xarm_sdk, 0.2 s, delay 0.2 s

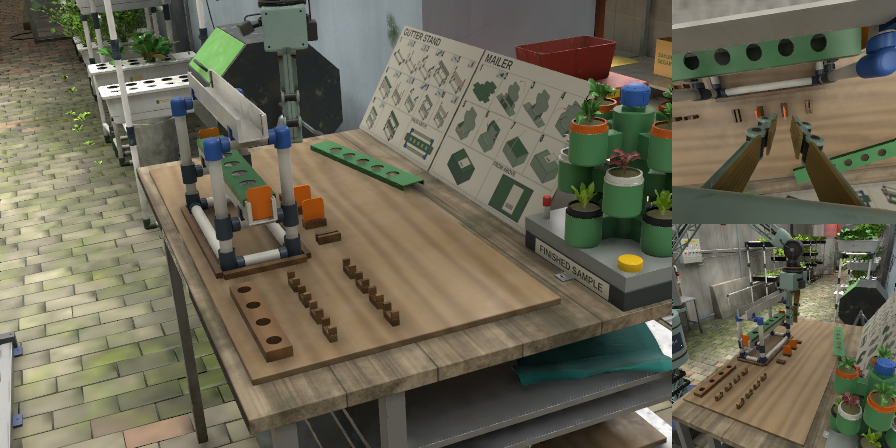R 892 165 192, -1 0 -100, 27 96 -1, 28. Base. Camera 476 -1287 628, 29 87 -39, 93 -35 -7
arm.set_servo_cartesian([892.0, 164.8, 192.2, -179.6, -0.6, 164.6])
arm.set_gripper_position(133)
base.move(0.0, 0.0, 0.0)

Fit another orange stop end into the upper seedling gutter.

arm.set_servo_cartesian([895.0, 164.9, 136.2, -179.7, 0.0, 178.4])
